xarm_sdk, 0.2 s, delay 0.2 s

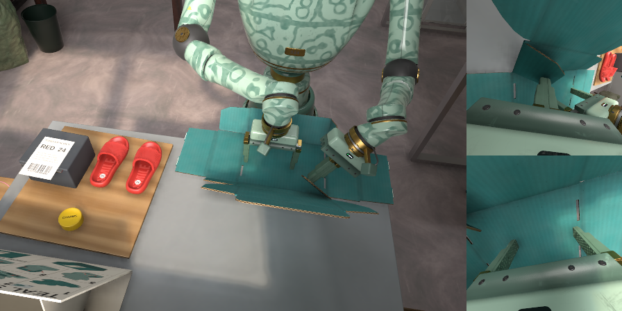R 497 -38 815, 0 0 -100, -2 -100 0, 110. L 560 69 853, 20 -57 -80, -17 -82 55, 0. Base. Camera 1115 -77 1557, -64 -6 -77, -14 99 4
right.set_servo_cartesian([497.2, -38.4, 814.8, 180.0, -0.1, -1.4])
right.set_gripper_position(849)
left.set_servo_cartesian([559.5, 69.1, 853.2, 145.7, -14.9, -1.4])
left.set_gripper_position(0)
base.move(0.0, 0.0, 0.0)

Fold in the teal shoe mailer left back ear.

right.set_servo_cartesian([495.8, -39.0, 803.6, 180.0, 0.1, -1.0])
right.set_gripper_position(850)
left.set_servo_cartesian([572.3, 84.8, 847.8, 147.8, -13.0, -1.2])
base.move(0.1, 0.0, 0.0)
